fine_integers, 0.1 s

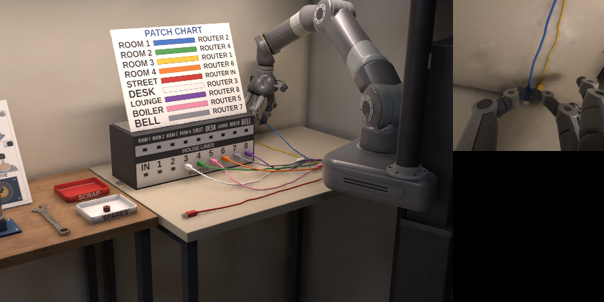R 699 -350 84, 8 -1 -100, 10 99 0, 8, tips 0 -18 175, 30 100 174, 0 14 177, -30 96 175. Base. Camera -509 1372 604, 60 -75 -29, -78 -62 0
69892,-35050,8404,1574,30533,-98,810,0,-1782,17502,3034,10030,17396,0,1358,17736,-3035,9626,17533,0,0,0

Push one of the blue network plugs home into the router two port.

68434,-34668,13117,1639,30570,-67,0,0,589,16366,3034,9657,17571,0,-2195,15711,-3034,9514,17589,2,0,-1
